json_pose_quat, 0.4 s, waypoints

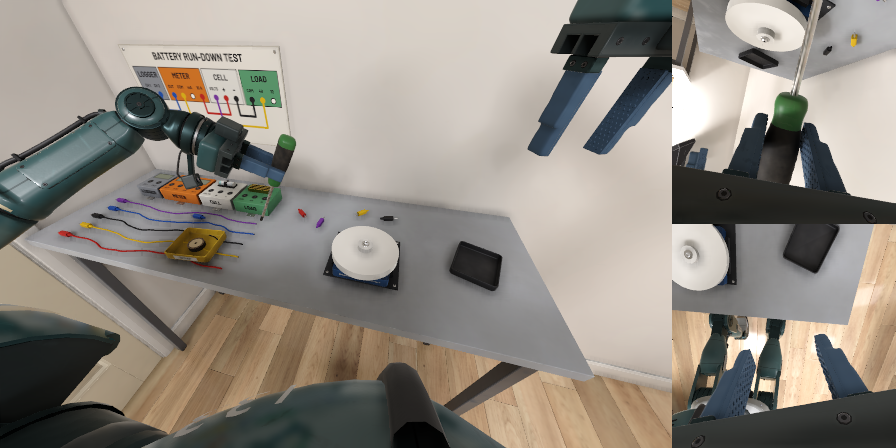R 403 -164 1155, 0 0 -100, 32 -95 0, 56. L 462 222 1046, 28 -83 -47, 95 31 2, 31. Base. Camera 111 21 1242, 74 19 -65, 25 -97 0
{"right": {"position": [0.403, -0.164, 1.155], "rotation": [0.000, 0.987, 0.160, -0.001], "gripper": 0.056}, "left": {"position": [0.462, 0.222, 1.046], "rotation": [0.420, 0.506, 0.694, -0.294], "gripper": 0.031}, "base": [0.000, 0.000, 0.000]}

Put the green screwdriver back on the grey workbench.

{"right": {"position": [0.389, -0.208, 1.152], "rotation": [0.003, 0.987, 0.160, -0.004]}, "left": {"position": [0.456, 0.339, 1.031], "rotation": [0.309, 0.550, 0.744, -0.219], "gripper": 0.000}}
